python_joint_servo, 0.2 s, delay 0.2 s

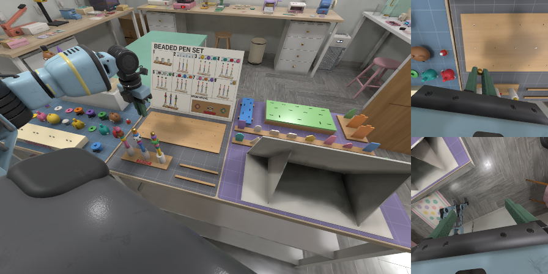R joints 25 116 19 103 119 -99 20, 390 -467 352, 0 0 -100, 0 -100 0, 110. L joints 97 71 -71 86 84 -90 16, 498 513 97, -1 0 -100, 3 -100 0, 12. Torso joints 403. Base. Head 30 48. Camera 183 39 517, 58 33 -74, 50 -87 0
right.servo_j([0.432, 2.020, 0.338, 1.798, 2.081, -1.729, 0.355])
right.gripper.move(0.110)
left.servo_j([1.696, 1.242, -1.237, 1.504, 1.460, -1.575, 0.272])
left.gripper.move(0.012)
torso.move(0.403)
base.move(0.000, 0.000, 0.000)
head.move(0.521, 0.839)

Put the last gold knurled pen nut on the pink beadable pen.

left.servo_j([1.742, 1.337, -1.234, 1.657, 1.511, -1.634, 1.204])
left.gripper.move(0.009)
head.move(0.519, 0.839)
